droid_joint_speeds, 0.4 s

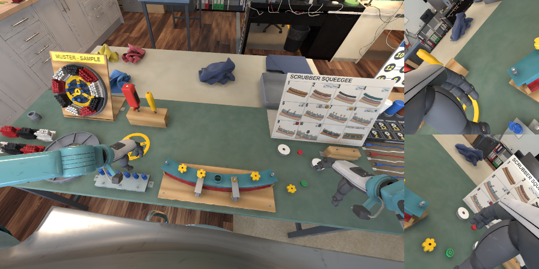R joints -31 54 11 131 39 -56 20, 322 -349 171, 0 0 -100, 98 18 0, 96, tips 15 -10 124, 24 101 125, 6 103 126. L joints 23 75 -66 128 12 -47 68, 333 292 128, 0 0 -100, -98 18 0, 39, tips 15 -20 125, 24 -74 125, 6 -73 125. Torso joints 476. Base. Camera 96 10 682, 57 8 -82, 14 -99 0

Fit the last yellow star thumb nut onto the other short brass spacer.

[0.38, 0.00, -0.65, -0.53, 0.11, 0.52, -0.53, 0.32, 0.000, 0.020, -0.001, -0.001, -0.040, 0.000, 0.000, -0.038, -0.001, 0.00, 0.00, 0.00, 0.00, 0.00, 0.00, 0.00, 0.60, 0.000, 0.000, 0.000, 0.000, 0.000, 0.000, 0.000, 0.000, 0.000, 0.000, 0.000, 0.000, 0.000]
